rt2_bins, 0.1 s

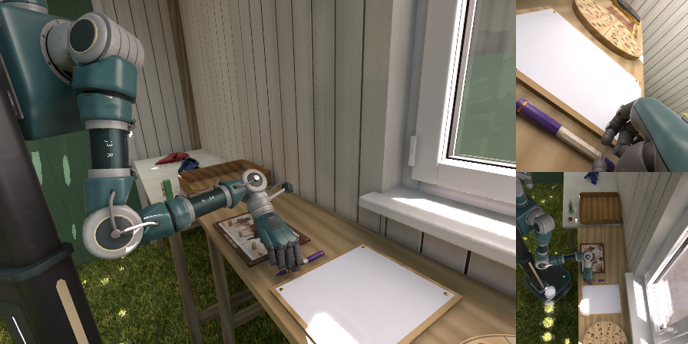R 131 -475 10, -10 -9 -99, -69 -71 13, 8, tips 17 31 106, 18 64 108, 6 44 74, -10 40 66, -22 39 59. Base. Camera -377 -584 422, 91 29 -30, 28 -96 -9

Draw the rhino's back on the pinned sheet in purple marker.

0 128 128 126 128 128 128 233 128 128 128 128 128 128 128 128 128 128 128 128 128 128 128 128 128 128
